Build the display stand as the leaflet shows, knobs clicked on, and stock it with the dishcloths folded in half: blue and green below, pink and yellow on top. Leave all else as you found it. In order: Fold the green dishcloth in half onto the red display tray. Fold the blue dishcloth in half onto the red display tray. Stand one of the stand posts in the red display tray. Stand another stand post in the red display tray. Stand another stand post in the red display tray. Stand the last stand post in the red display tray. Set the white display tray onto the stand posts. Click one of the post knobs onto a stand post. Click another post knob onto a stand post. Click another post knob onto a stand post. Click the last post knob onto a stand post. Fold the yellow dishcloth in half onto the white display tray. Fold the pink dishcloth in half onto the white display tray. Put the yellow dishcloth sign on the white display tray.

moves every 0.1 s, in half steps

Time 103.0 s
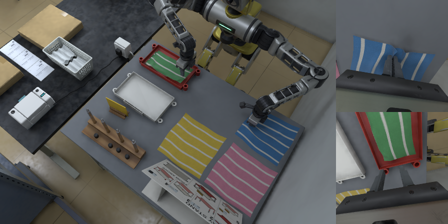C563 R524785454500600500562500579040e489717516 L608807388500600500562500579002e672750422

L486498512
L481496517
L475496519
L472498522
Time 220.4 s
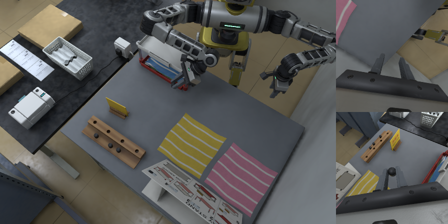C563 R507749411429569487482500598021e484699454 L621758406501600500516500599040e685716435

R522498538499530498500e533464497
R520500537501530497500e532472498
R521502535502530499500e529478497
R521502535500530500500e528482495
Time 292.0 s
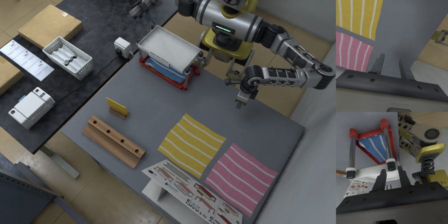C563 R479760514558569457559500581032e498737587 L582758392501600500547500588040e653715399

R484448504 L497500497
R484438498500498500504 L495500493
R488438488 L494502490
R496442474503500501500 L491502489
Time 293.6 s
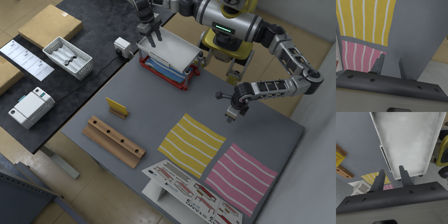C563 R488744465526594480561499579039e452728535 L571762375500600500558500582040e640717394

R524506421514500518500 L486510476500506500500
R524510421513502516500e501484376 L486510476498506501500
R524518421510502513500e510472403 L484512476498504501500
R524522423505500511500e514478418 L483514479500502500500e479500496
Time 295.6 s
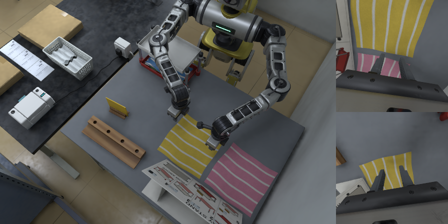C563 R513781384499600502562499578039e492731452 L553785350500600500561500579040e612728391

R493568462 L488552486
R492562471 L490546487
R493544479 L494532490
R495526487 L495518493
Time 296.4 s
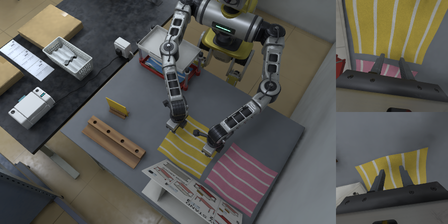C563 R511795376500600501562499578039e503737447 L550795347500600500561500579040e606733392

R499502498 L500502500
R499506498 L500508500
R500514500500498500500 L500516500
R500522500 L500520500
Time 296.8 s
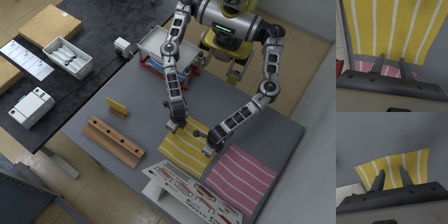C563 R511797376500600501562499579039e503738447 L550797347500600500561500579040e606734392

R499526498498500501500 L500526500
R501528497 L502530499
R500528500 L502528499
R500524500 L500522500
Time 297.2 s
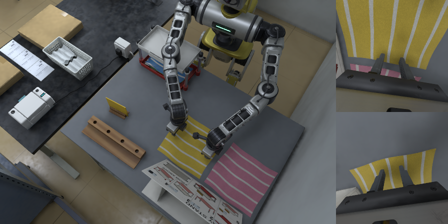C563 R511804376499600500562500579039e504741447 L551804347500600500561500579040e605737393

R500516500499500498500 L501516502
R500510500 L500510500
hold
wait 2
R500502500 L501502502
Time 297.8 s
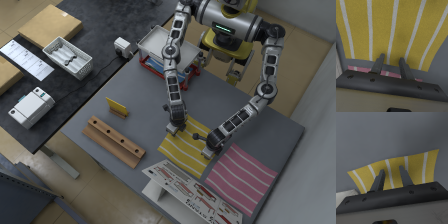C563 R511806376500600500561500579039e505742447 L551806347500600500561500579040e605739393

R500508500 L500508500
R500514500 L500512500
R500514500 L500512500
R500510500 L500510500
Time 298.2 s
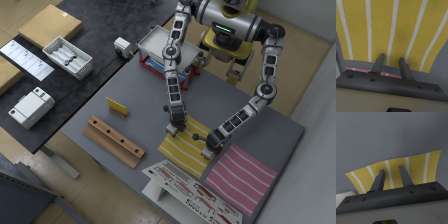C563 R511808376500600500561500579039e506743447 L551807347500600500561500579040e605740393

R500510500 L500510500500502500497
L500510500500502500509
R500508500 L500510500500500500500
hold
L500508500
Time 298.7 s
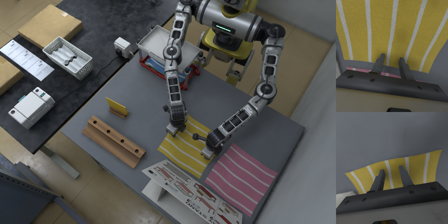C563 R511808376500600500561500579039e506743447 L551807347500600500562500579039e605740393

R500508500500500500490 L500508500500500500490
R500508500500500500490 L500508500500500500490
R499508498500500500490 L500508500500500500490
R499508498500500500490 L499506498500500500490
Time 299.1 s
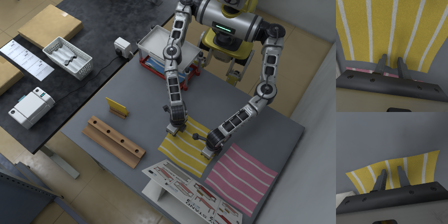C563 R512808376500600500561500579030e506743447 L551807348500600500562500579026e605740393

R497506499498500501490 L499508498500500500490
R497506499498500501490 L499508498500500500490
R497508499500500500490 L500508500500500500492
R497508499501500502494 L500508500500500500494
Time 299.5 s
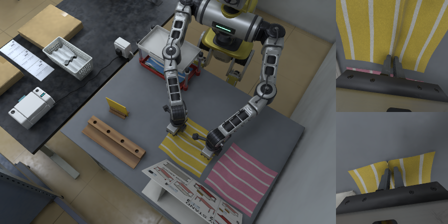C563 R512808376500600499561500579012e505743447 L551807348500600499562500579008e605740393

R497508499501500502494
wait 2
R497506499
L502510499
hold
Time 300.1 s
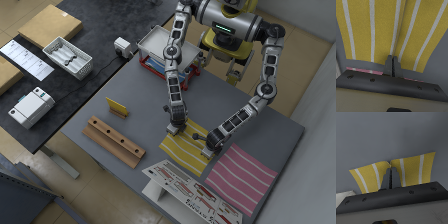C563 R512808376500600500561500579003e506743447 L551807348500600499562501579003e605740393

hold
hold
R497508499
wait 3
R498506501
hold
hold
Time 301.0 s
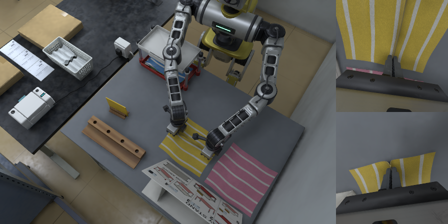C563 R512808376500600499561501579003e506743447 L551807348500600499562501579003e605740393

R497508499
L501508497
hold
L500510500
hold
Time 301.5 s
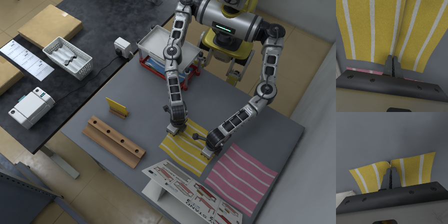C563 R512808376500600500561500579003e506743447 L551807348500600499562501579003e605740393

R497506499
hold
hold
R498508501
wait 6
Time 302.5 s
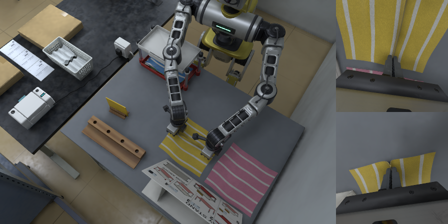C563 R512808376500600499561501579003e506743447 L551807348500600499562501579003e605740393

R497506499
hold
R498508501
hold
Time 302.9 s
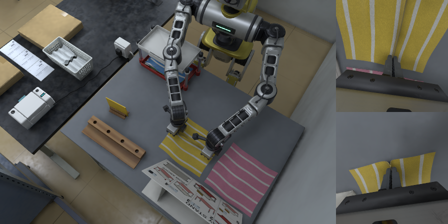C563 R512808376500600499561501579003e506743447 L551807348500600499562501579003e605740393

hold
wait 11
R497504499 L502506499
R497500499 L502502499
R498492501500502500500 L501494497
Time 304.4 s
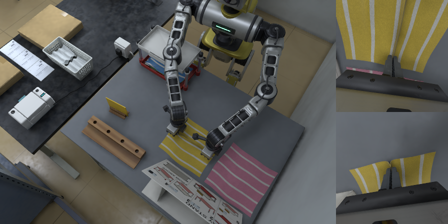C563 R511807376500600500561500579003e506743447 L551807348500600500562500579002e605740393

R498484501 L501486497
R498478501 L500478500
R498474501502500499495 L500476500502500499500
R498472501502502499500 L500474500
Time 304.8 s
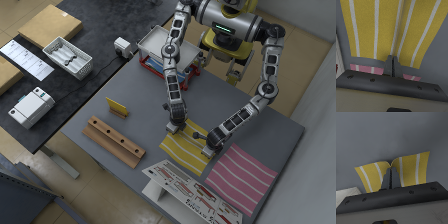C563 R511802376500600500562500579002e504740447 L550803347500600500562500579002e606738393

R500472500 L500472500
R501470502 L503470501
R502470504 L503468501
R501468502 L503468501
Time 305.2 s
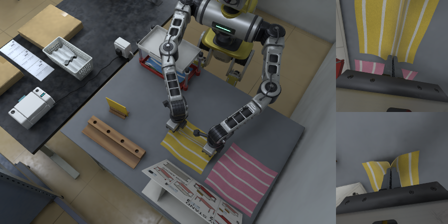C563 R511795376500600500562500578002e502737448 L551795348500600500562500579002e607735392

R501466502 L501468502
R500466504 L501466502
R502464504 L503462503
R503462503 L503462503
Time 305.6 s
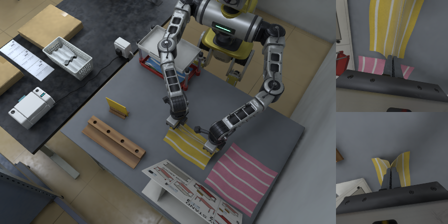C563 R512787377500600500562500578002e500733448 L551788348500600500562500579002e608731392

R503462503 L503462503
R502460504 L503460503
R502460504 L503458503
R502462504 L502462504e503476501
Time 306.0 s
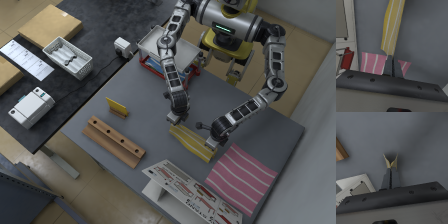C563 R512779377500600500562500578002e499729448 L552779349500600500562500579002e610727392

R502468504 L501468502e501480502
R501476502 L503476501e503488501
R500486500 L503486501e503492501
R500494500
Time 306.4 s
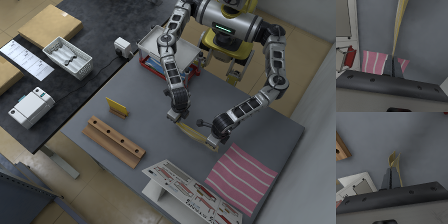C563 R513774378500600500562500578002e500726448 L552774349500600500562500579002e610724392

hold
hold
L500500500
hold
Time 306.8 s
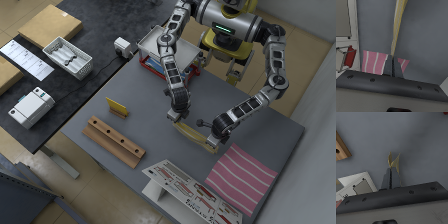C563 R513774378500600500562500578002e499726448 L552774349500600500562500579002e610723392

hold
hold
hold
hold
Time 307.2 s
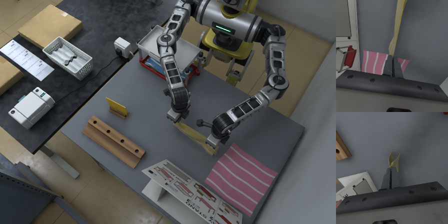C563 R513774378500600500562500578002e499726448 L552774349500600500562500579002e610723392

hold
hold
hold
hold
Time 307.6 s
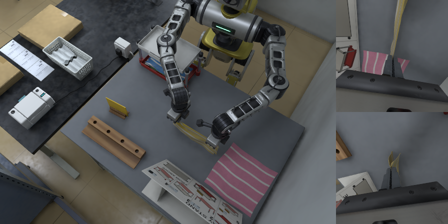C563 R513774378500600500562500578002e499726448 L552774349500600500562500579002e610723392

hold
hold
hold
hold
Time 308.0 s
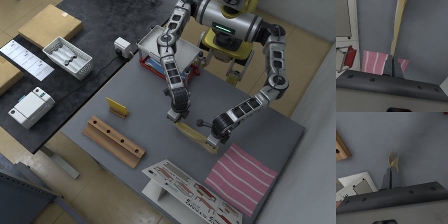C563 R513774378500600500562500578002e499726448 L552774349500600500562500579002e610723392

hold
hold
R499494503 L499494503
R499486507 L499486509501498502500
R497472514500498500500 L501472517501496502500
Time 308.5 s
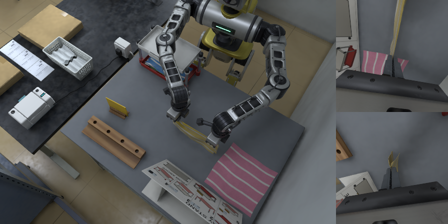C563 R512771379500600500562500579002e498725449 L552772351499600501561500579002e611723392

R498462520500496500500 L501462523500496500500
R495454526500494500500 L500452530499496498500
R495446526502494499500 L499446533500496500500
R496444528502496499500 L499442535500494500500
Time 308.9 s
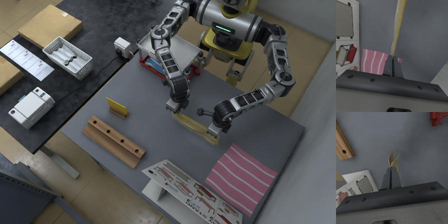C563 R512762383500600500559500581002e493721452 L552762356499600500559500581002e614718392

R496444528500494500500 L499444535502494499500
R496444528500494500500 L497444536502496499500e505468507
R496444528500494500500e485460517 L497444536500496500500e505466507
R496444528502494499500e488448522 L499444535500494500500e506470508
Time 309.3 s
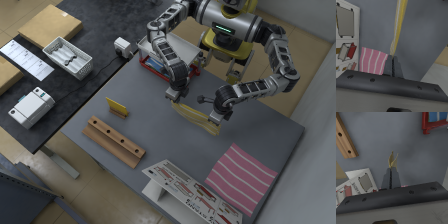C563 R511749390500600500555500583002e488714456 L552750364500600500555500583002e616712393

R496444528502496499500e490452524 L499444535500494500500
R494446528500496500500e490454524 L498446538502494499500
R495450530500494500500e490454528 L497450540502494499500e504460514
R495456535500492500500e488456529 L499454544500494500500e507454517
